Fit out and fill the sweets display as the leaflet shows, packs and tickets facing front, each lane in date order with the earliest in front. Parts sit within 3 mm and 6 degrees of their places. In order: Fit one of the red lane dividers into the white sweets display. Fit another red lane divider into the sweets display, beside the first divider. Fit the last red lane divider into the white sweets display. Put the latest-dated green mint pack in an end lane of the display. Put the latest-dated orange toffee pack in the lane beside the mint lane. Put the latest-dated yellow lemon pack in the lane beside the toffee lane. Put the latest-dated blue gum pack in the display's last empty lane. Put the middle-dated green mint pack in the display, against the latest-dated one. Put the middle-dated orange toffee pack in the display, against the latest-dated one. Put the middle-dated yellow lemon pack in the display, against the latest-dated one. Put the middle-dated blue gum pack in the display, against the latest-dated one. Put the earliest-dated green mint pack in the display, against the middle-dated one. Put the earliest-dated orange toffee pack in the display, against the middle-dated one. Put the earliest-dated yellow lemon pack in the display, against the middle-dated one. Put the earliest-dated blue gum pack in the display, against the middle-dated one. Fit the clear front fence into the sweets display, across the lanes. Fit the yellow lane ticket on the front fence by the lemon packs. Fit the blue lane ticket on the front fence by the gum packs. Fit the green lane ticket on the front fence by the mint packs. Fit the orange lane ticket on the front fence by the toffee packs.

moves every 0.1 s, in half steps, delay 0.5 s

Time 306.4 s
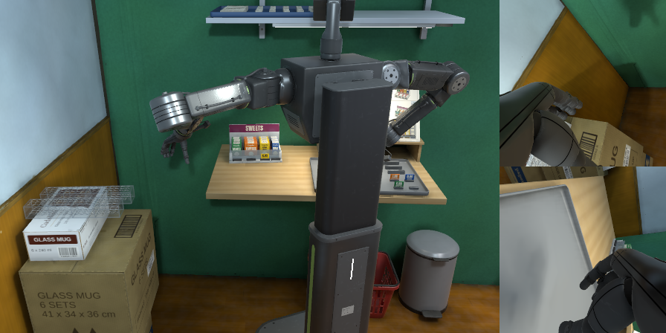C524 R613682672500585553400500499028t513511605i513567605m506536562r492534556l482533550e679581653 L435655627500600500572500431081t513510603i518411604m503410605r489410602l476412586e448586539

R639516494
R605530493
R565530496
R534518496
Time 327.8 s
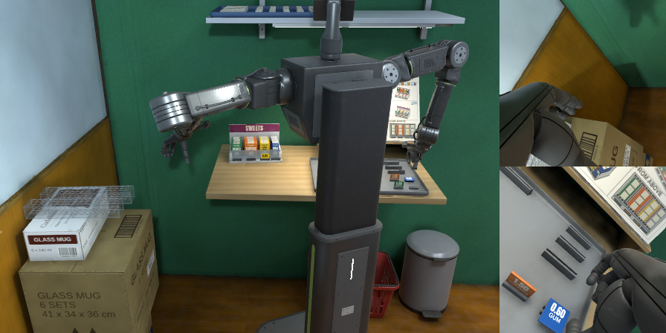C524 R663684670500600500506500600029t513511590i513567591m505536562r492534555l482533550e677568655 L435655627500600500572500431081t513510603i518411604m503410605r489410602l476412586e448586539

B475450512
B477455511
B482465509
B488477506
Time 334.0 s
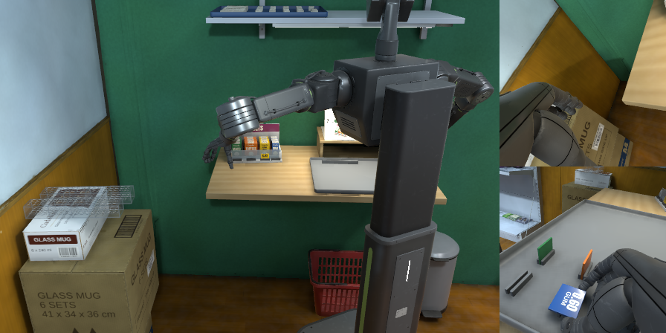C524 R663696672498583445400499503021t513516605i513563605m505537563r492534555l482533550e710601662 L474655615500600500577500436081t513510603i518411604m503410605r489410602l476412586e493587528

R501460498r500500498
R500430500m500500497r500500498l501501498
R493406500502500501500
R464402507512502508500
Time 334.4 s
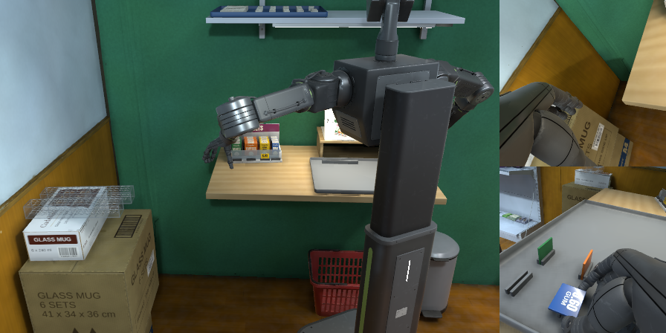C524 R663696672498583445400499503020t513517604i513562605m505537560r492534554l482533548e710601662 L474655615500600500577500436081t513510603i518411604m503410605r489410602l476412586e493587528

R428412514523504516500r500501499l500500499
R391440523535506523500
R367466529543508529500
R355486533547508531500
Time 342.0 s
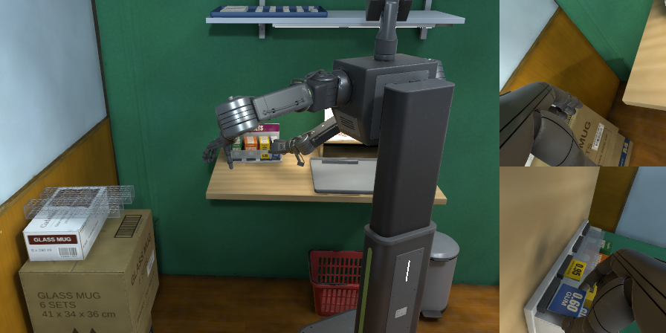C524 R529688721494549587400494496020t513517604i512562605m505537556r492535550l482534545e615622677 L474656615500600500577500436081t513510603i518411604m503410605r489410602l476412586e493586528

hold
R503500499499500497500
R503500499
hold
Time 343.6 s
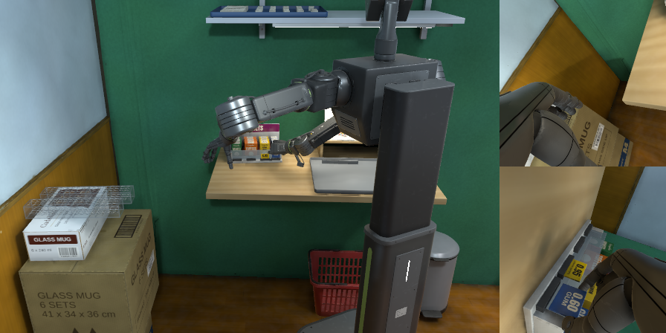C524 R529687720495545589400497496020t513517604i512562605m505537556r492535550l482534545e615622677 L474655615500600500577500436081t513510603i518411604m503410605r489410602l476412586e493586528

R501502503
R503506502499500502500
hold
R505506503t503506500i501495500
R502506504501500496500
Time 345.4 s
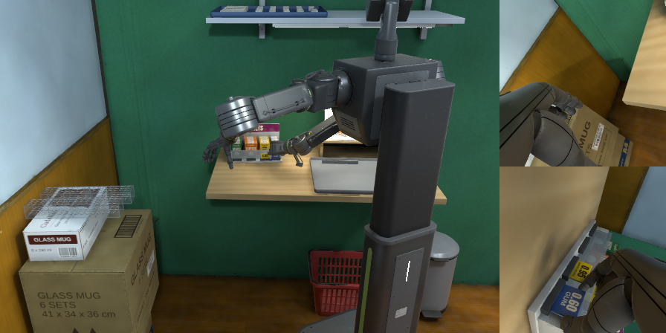C524 R529689721498548588400500498020t514516604i513561605m505537556r492535550l482534545e612621676 L474655615500600500577500436081t513510603i518411604m503410605r489410602l476412586e493587528

R503508502492500502500e507514493
R502504504488500499500e508508498
hold
hold
hold
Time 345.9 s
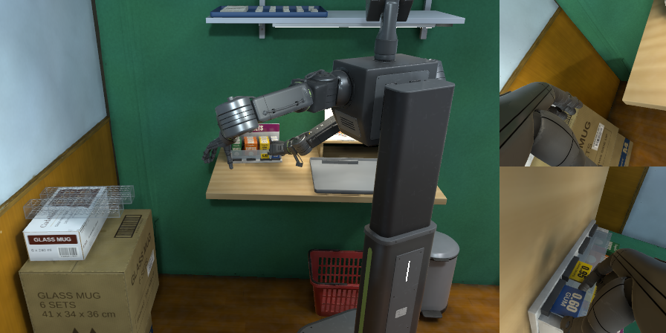C524 R528690721498549587400499498020t513516604i513561605m505537556r492535550l482534545e612622675 L474655615500600500577500436081t513510603i518411604m503410605r489410602l476412586e493586528

R503500502
hold
Rt499507499
Rt499494500i500499500l501500500
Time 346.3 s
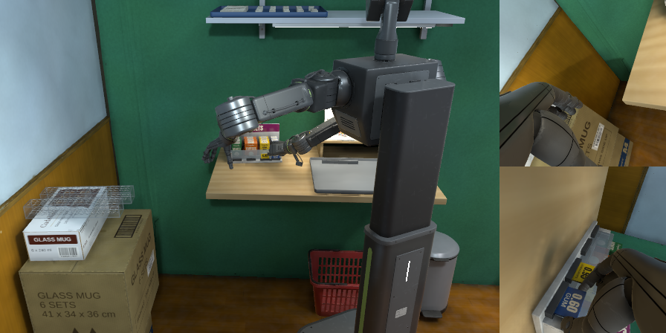C524 R528690721498553585400500498020t514516604i513561605m505537556r492535550l482534545e614623675 L474655615500600500577500436081t513510603i518411604m503410605r489410602l476412586e493587528

Ri500499500
Ri500499500
Rt499494500i500501500
Rt499494500i500501500
Rt499496500
Rt500499500
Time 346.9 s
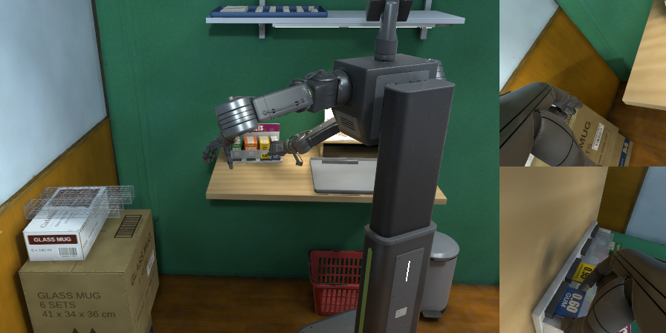C524 R528690721498553585400500498022t513514604i513561605m505537556r492535550l483534545e614624675 L474656615500600500577500436081t513510603i518411604m503410605r489410602l476412586e493587528

Ri500499500
Rt500501500
hold
hold
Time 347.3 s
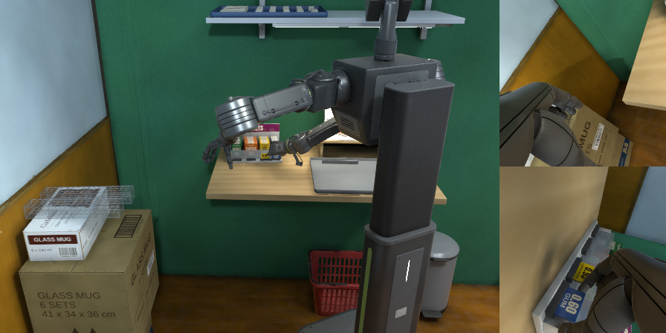C524 R528691722498553585400499498029t513508604i513561605m505537556r492535550l483534545e614624675 L474655615500600500577500436081t513510603i518411604m503410605r489410602l476412586e493587528

hold
hold
hold
R501486498
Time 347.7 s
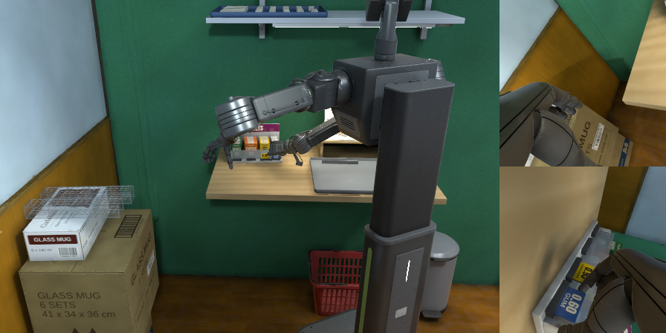C524 R528691722498553585400499498029t513508604i513561605m505537556r492535550l483534545e614624675 L474656615500600500577500436081t513510603i518411604m503410605r489410602l476412586e493587528

R501472496
R503460485
R505458474
R507470476t499499500
R506482484
R504492493
R502496497
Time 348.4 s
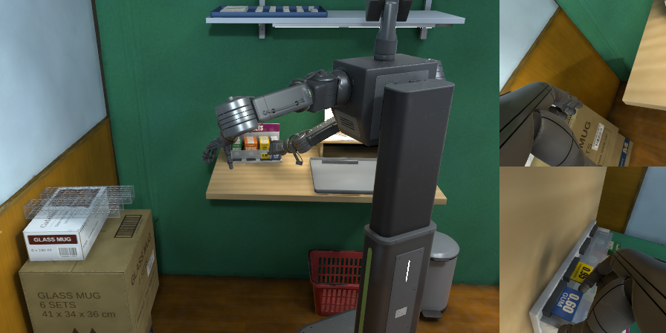C524 R528688721498553585400499498028t513508604i513561605m505537556r492535550l483534545e615622677 L474656615500600500577500436081t513510603i518411604m503410605r489410602l476412586e493587528

hold
hold
hold
R534496482497500501500t501504500i500507500m500500505r500500502l500499505
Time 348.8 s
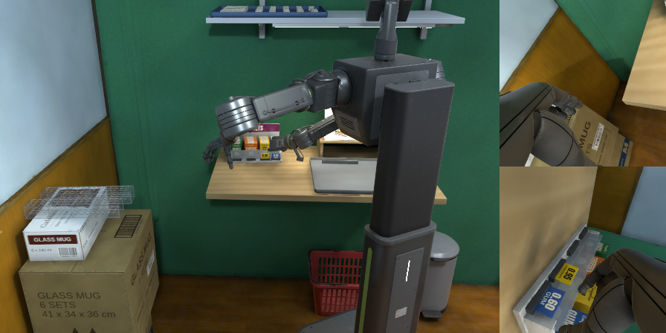C524 R529684718498553585400499498029t512507604i513561605m505537556r492535550l483534545e617620679 L474655615500600500577500436081t513510603i518411604m503410605r489410602l476412586e493587528

R567494465493500500500e562490534
R603494446488502499500m500500505e594488543
R628494434486502500500m500500503r500500502e610490540
R641496426486504500500l500500501e621494531
R646496422484504499500e624496520
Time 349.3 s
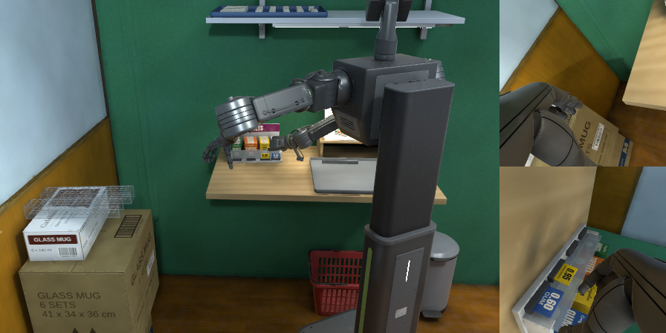C524 R529684718498553584400499498029t512507604i513561605m505537556r492535550l483534545e619620680 L474656615500600500577500436081t513510603i518411604m503410605r489410602l476412586e493587528

R646498422484504499500r499500502e622496512
R647498420484504499500e623494503
R647498420484504499500e623494496
R649498421484504499500r500499501e621490487
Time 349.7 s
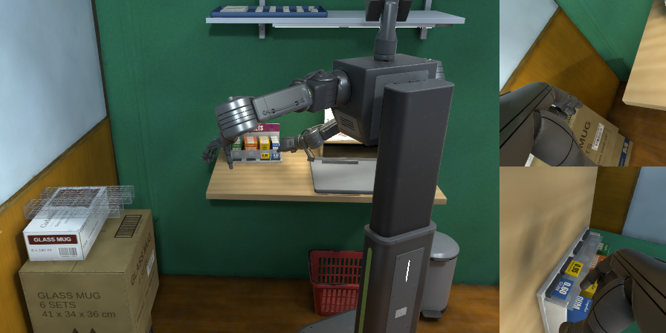C524 R542683710498558582400499498029t513511604i513567605m505536562r492535552l482533550e630619685 L474656615500600500577500436081t513510603i518411604m503410605r489410602l476412586e493587528

R649500421484504499500e623488478
R649498421484504499500e624484470
R646498422484504499500e625480461
R646498422484504499500e625472453
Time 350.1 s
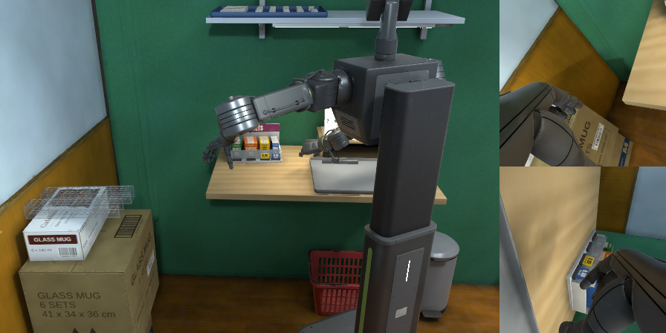C524 R568683696499565576400499500028t513511604i513567605m505536562r491535555l482533550e656618687 L474656615500600500577500436081t513510603i518411604m503410605r489410602l476412586e493586528

R647500420486504500500e626466445
R647500420484504502500e634460426
R647500420484504502500e632450415
R647498420484502499500e627436404
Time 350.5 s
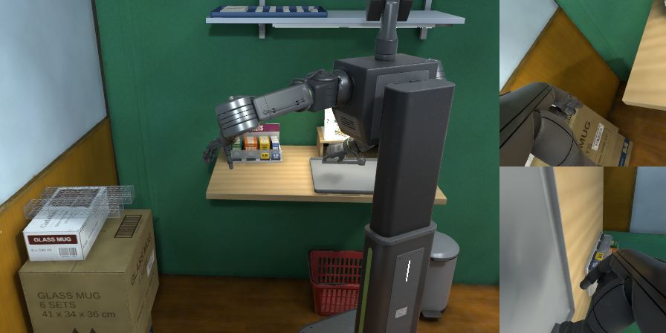C524 R592683683501572569400499502028t513511604i513567605m505536562r491534555l482533550e676616683 L474656615500600500577500436081t513510603i518411604m503410605r489410602l476412586e493586528

R647498420484502499500
R643500422484502499500
R621516434486502500500
R591532450
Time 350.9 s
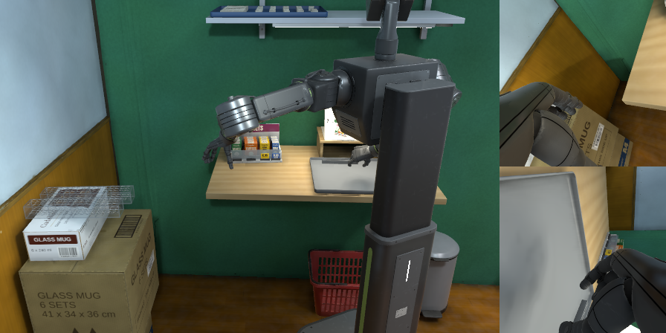C524 R615683670502578563400499504028t513511604i513567605m505536562r491534555l482533550e697610672 L474656615500600500577500436081t513510603i518411604m503410605r489410602l476412586e492586528

R556530470
R527518484
hold
R504502498498500499500
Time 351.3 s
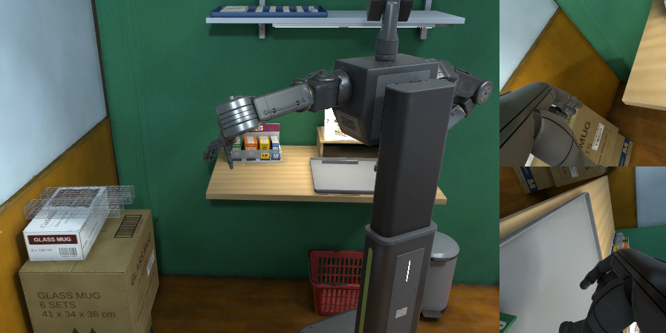C524 R638683657502583556400499505028t513511604i513567605m505536562r491534555l482533550e713597658 L474655615500600500577500436081t513510603i518411604m503410605r489410602l476412586e492586528

hold
R501500498
R501510498
R501530498500502500500
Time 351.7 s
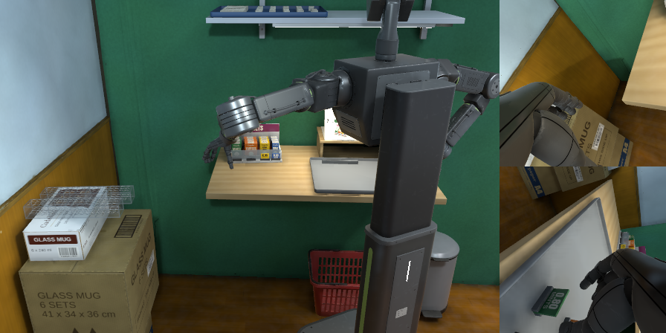C524 R647687652502584553400499505028t513511604i513567605m505536562r491534555l482533550e714596656 L474655615500600500577500436081t513510603i518411604m503410605r489410602l476412586e492587528

R501536498
R501528498
hold
hold
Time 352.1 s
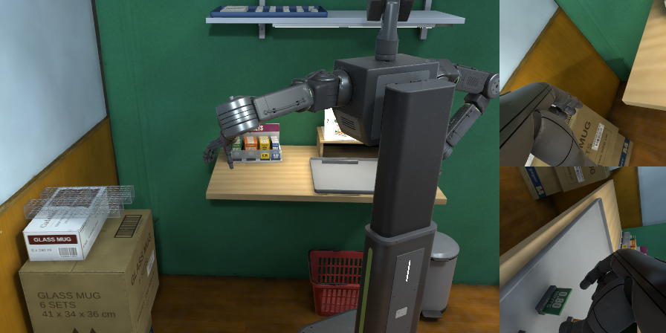C524 R647687652503585553400500506028t513511604i513567605m505536562r491534555l482533550e714596656 L474655615500600500577500436081t513510603i518411604m503410605r489410602l476412586e492587528

hold
hold
hold
hold
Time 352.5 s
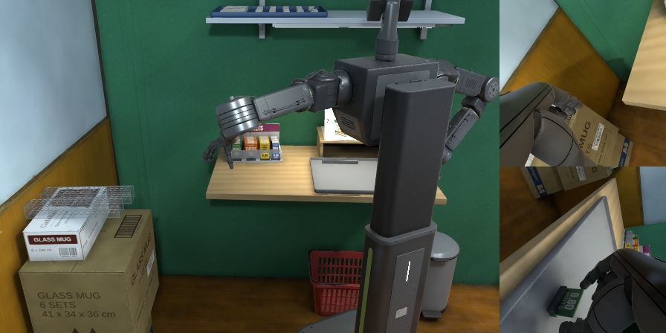C524 R647692652503585553400500506028t513511604i513567605m505536562r491534555l482533550e712601658 L474655615500600500577500436081t513510603i518411604m503410605r489410602l476412586e492587528

R498500499
hold
hold
R500500500
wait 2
Rt500505500i500495500
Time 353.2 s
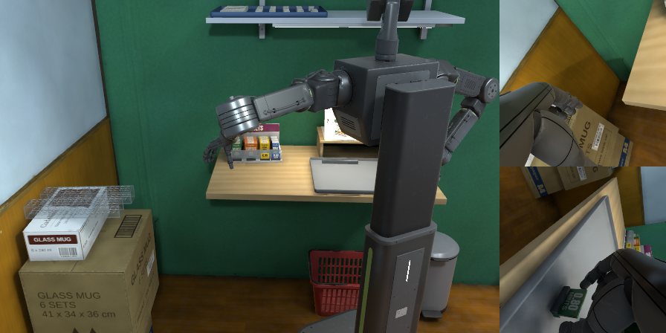C524 R647693651503585553400500506028t513511604i513567605m505536562r491534555l482533550e712601658 L474655615500600500577500436081t513510603i518411604m503410605r489410602l476412586e492587528

R500498500
Rt500505500i500495500
Rt500504500i500495500
R500500500t500504500
Rt500502500l500500499
Rt500505499i501495499m500500498r500500498l500500498
Rm500500497
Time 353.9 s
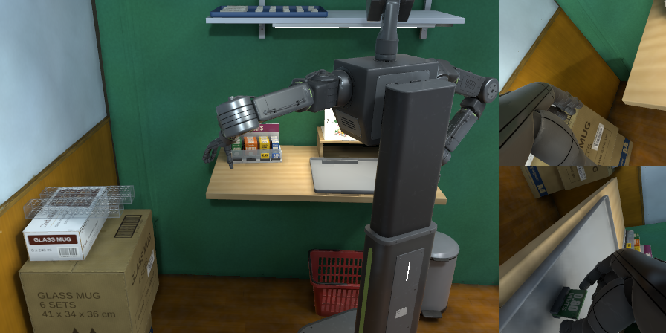C524 R647693652503585553400500506023t513515604i513563605m505536562r491534555l482533550e712601658 L474655615500600500577500436081t513510603i518411604m503410605r489410602l476412586e492587528

Rt500507499i501493499r500500497l501500498
R501498498m500500497l501500498
R501488498m500500497r500500498
R500476500r500500498l500500498
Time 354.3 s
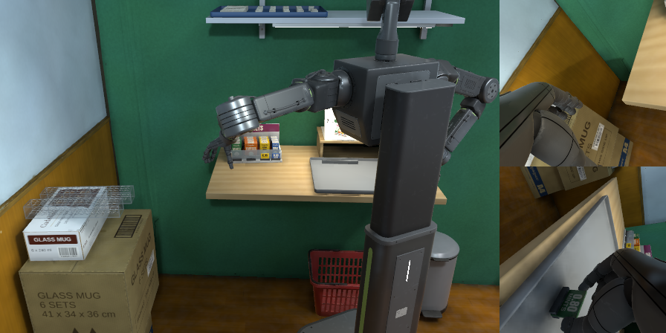C524 R647692652503585553400500506021t513516605i512562605m505536562r491534555l482533550e712601658 L474655615500600500577500436081t513510603i518411604m503410605r489410602l476412586e492587528

R500462500
R500456500t501506499m500501498r500501498l500501499
R500466500
R500480500
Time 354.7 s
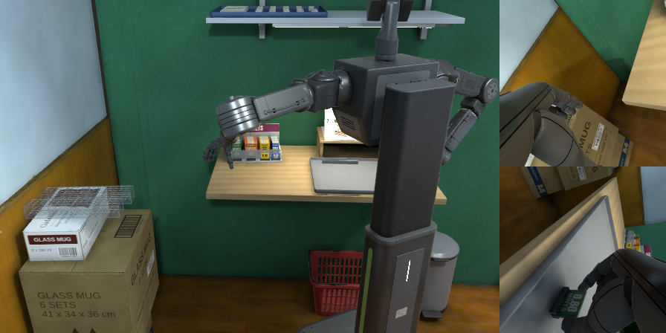C524 R647692652503585553400500506020t513517604i513561605m505536559r492534552l482533547e712601658 L474655615500600500577500436081t513510603i518411604m503410605r489410602l476412586e492587528

hold
hold
hold
B500501500
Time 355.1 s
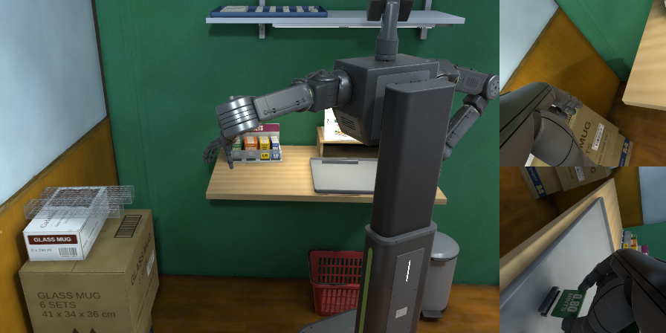C524 R647687652503585553400500506020t513516604i513561605m505537556r492534550l482533546e715596656 L474655615500600500577500436081t513510603i518411604m503410605r489410602l476412586e492587528

B503508500
R501500498 B507520499
B512533499
B516544499
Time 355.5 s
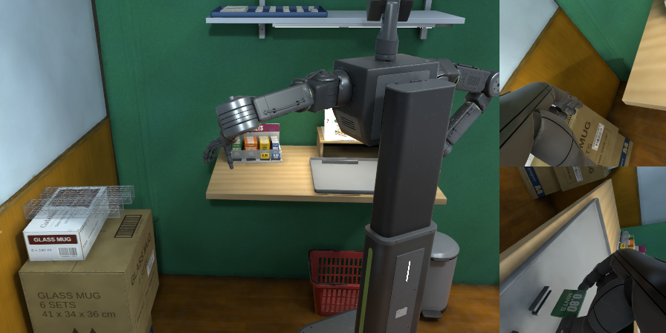C524 R647685652503585553400500506020t513516604i513561605m505537555r492534550l482534546e715595655 L474655615500600500577500436081t513510603i518411604m503410605r489410602l476412586e492587528

R488496499499500497500 B518552499
R494498501 B519554499
B518552499
B516545499
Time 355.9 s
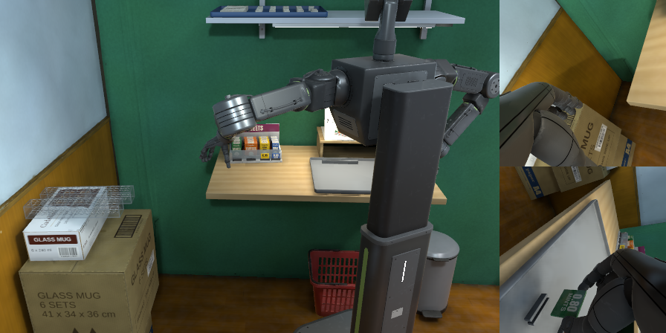C524 R640685651503585553400499507020t513516604i513561605m505537555r492534550l482534546e707595654 L467654615500600500576500436081t513510603i518411604m503410605r489410602l476412586e484587527

B513535499
B508522499
B503509500
hold
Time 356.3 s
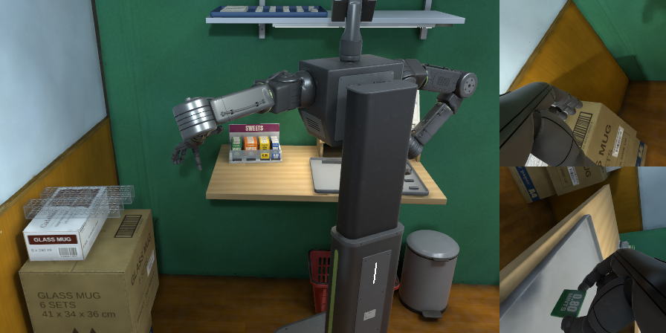C524 R614685648504585553400501507020t513516604i513561605m505537555r492534550l482534546e683595652 L441656613501600500576500435081t513510603i518411604m503410605r489410602l476412586e460587526

hold
hold
hold
hold
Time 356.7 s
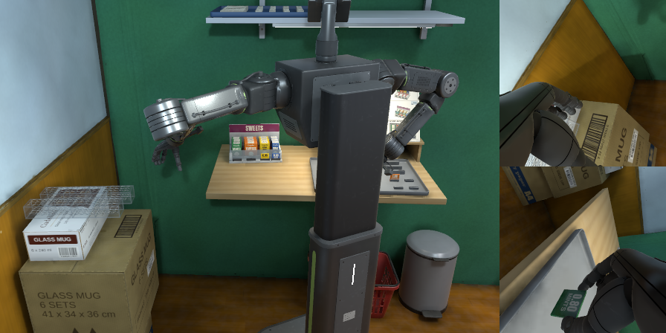C524 R603685648504585553400501507020t513516604i513561605m505537555r492534550l482534546e672594651 L430656612501600500576499435081t513510603i518411604m503410605r489410602l476412586e448587525

hold
R501500498
hold
hold
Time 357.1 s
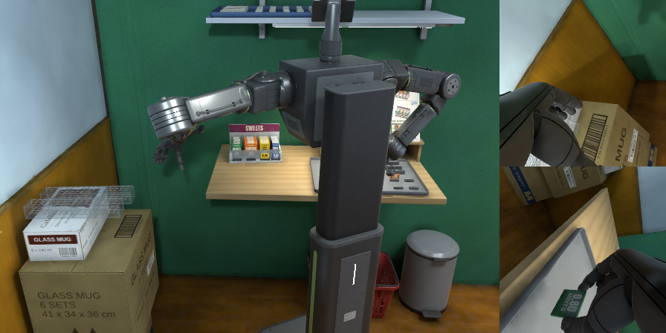C524 R604685648504585553400500507020t513516604i513561605m505537555r492534550l482534546e672595651 L431655612500600500576500435081t513510603i518411604m503410605r489410602l476412586e449587525

hold
hold
R491486503
R478476512
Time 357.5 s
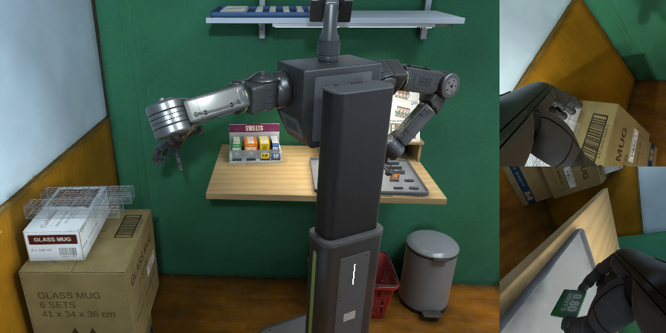C524 R604685648504585553400500507020t513516604i513561605m505537555r492534550l482534546e672595651 L431655612500600500576500435081t513510603i518411604m503410605r489410602l476412586e449587525

R451476527502498501500
R422486542
R392492558502496501500
R373496567502496501500
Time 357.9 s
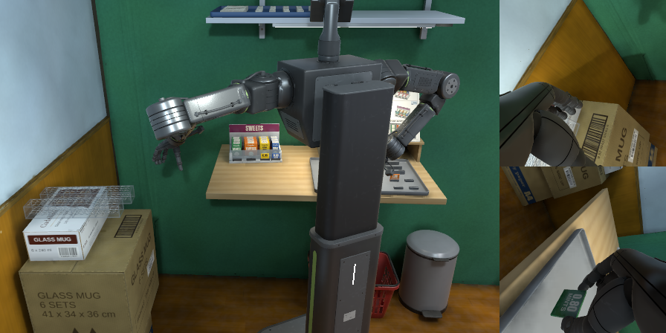C524 R604685648504585553400500507020t513516604i513561605m505537555r492534550l482534546e672594651 L431655612500600500576500435081t513510603i518411604m503410605r489410602l476412586e449587525

R363496572503496502500e416572576
R359496574503496502500e401564583
R356496575503496502500e390554583
R356494575502496501500e384544576
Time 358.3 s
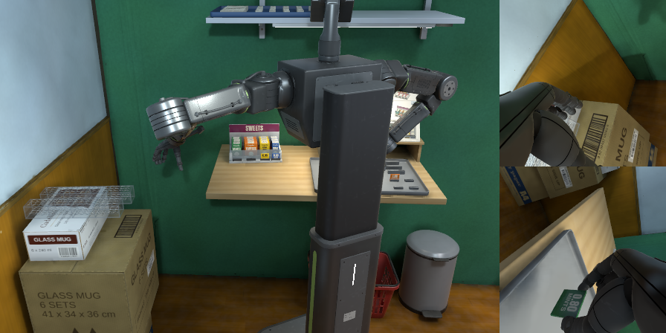C524 R593682654503585553400500506020t513516604i513561605m505537555r492534550l482534546e669599655 L431655612500600500576500435081t513510603i518411604m503410605r489410602l476412586e449587525

R356494575503496502500e381534570
R357494573503496502500e378524563
R357496573502496504500e377516555
R357496573502496504500
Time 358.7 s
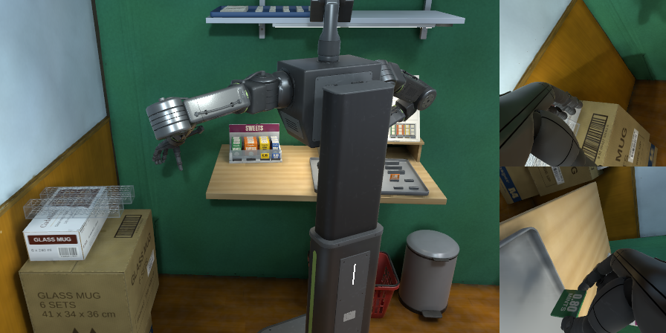C524 R573682665502584554400499504020t513516604i513561605m505537555r492534550l482534546e659608664 L431655612500600500576500435081t513510603i518411604m503410605r489410602l476412586e449587525

R357494573502496504500
R359494574503496502500
R359496574503496502500e374494524
R359496574503496502500
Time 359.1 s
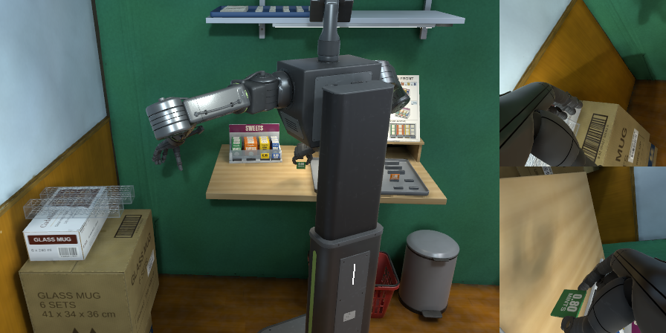C524 R546682679500583556400499502020t513516604i513561605m505537555r492534550l482534546e634615679 L431655612500600500576500435081t513510603i518411604m503410605r489410602l476412586e449586525

R359496574502496504500
R361496575502496504500
R364500578502494504500
R372506580
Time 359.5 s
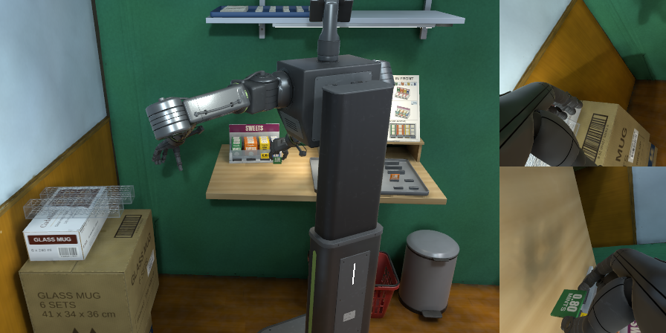C524 R523681692498582557400498500020t513516604i513561605m505537555r492534550l482534546e614615685 L431655612500600500576500435081t513510603i518411604m503410605r489410602l476412586e449586525

R402522581e379494465
R436532575
R469528554
hold
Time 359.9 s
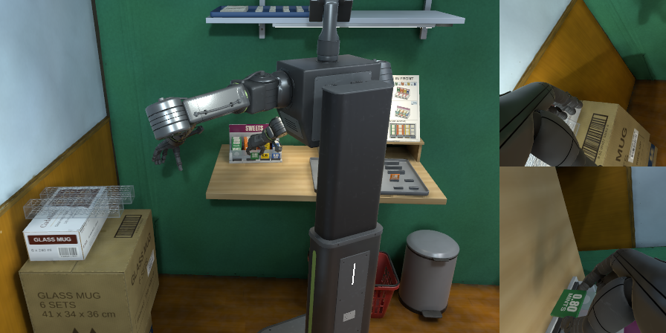C524 R499681705496582557400497497020t513516604i513561605m505537555r492534550l482534546e592614685 L431656612500600500576500435081t513510603i518411604m503410605r489410602l476412586e449586525

hold
R505502503
R504500501502500501500
hold
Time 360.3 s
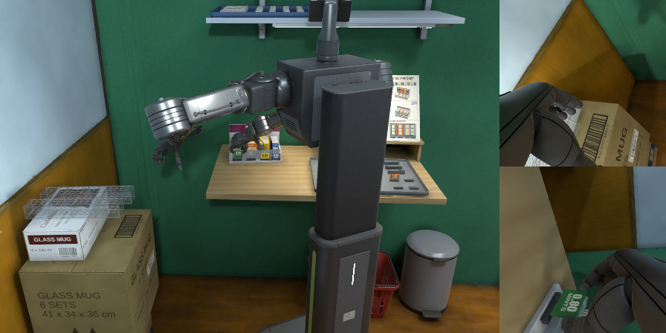C524 R486685716495582557400497496020t513516604i513561605m505537555r492534550l482534546e577613681 L431656612500600500576500435081t513510603i518411604m503410605r489410602l476412586e449586525

hold
hold
R504502505502498504500
R506506509
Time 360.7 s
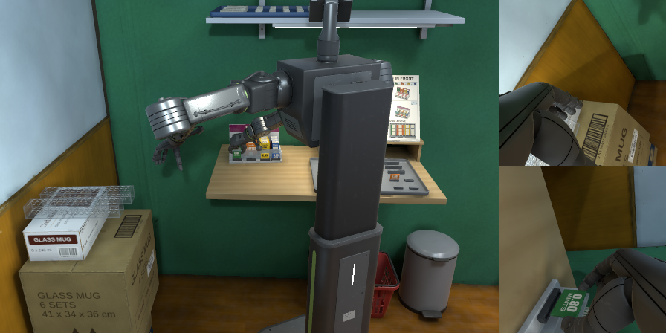C524 R485686718494581558400496496020t513516604i513561605m505537555r492534550l482534546e574614679 L431655612500600500576500435081t513510603i518411604m503410605r489410602l476412586e449586525

R506508509502498504500
R504506505
R502506501501498503500
R504506501
R504508501
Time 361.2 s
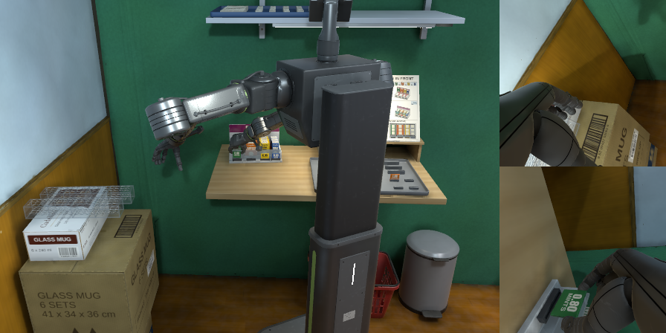C524 R485687719493581558400495496020t513516604i513561605m505537555r492534550l482534546e574615678 L431656612500600500576500435081t513510603i518411604m503410605r489410602l476412586e449586525

R504508501
R501506498500500493500
R498504499501502488500t502506499i500496499l500500499
R498500499501502488500m500500501
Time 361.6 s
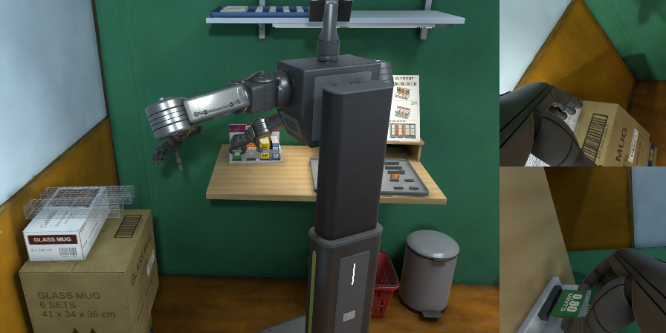C524 R485687720491580559400493494020t513516604i513561605m505537555r492534550l482534546e574616678 L431655612500600500576500435081t513510603i518411604m503410605r489410602l476412586e449586525

hold
Rt500507499i500496499r500501500
Rt499506500
Rt499507499
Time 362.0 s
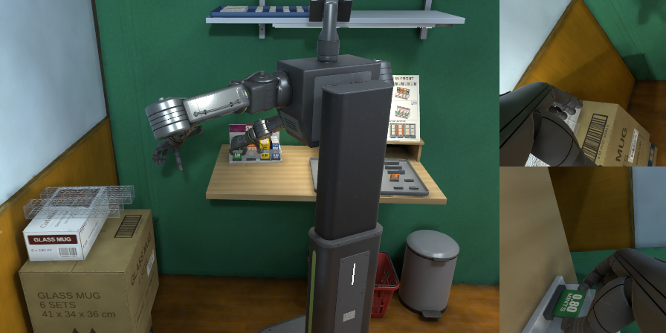C524 R485689720492581559400495494021t513516604i513560605m505537555r492534550l482534546e572616677 L431655612500600500576500435081t513510603i518411604m503410605r489410602l476412586e449586525

hold
R503502499501500498500m500500499
R503506499502498494500
R502508501500498493500
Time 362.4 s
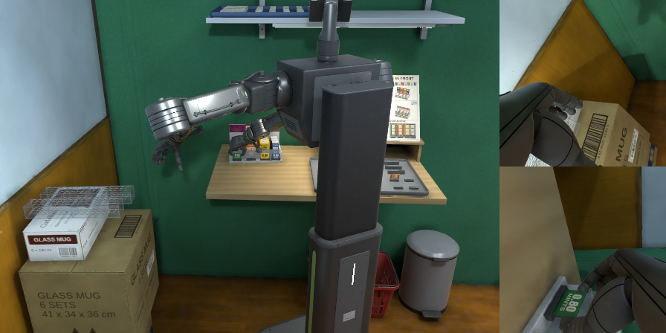C524 R485689720496581559400499495021t514516604i513560605m505537556r492535550l482534545e570614677 L431656612500600500576500435081t513510603i518411604m503410605r489410602l476412586e449586525

R500506500493498496500t500506499i500496500e481496492
R501502503492500497500e484496494
Rt500507499e492496497
R503498502496500499500
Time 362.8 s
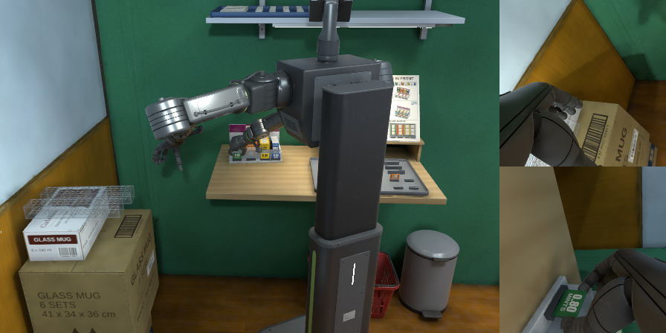C524 R485690720497581559400500495021t514516604i513560605m505537556r492535550l482534545e570614677 L431655612500600500576500435081t513510603i518411604m503410605r489410602l476412586e449586525

hold
hold
R502500501500502500500
hold
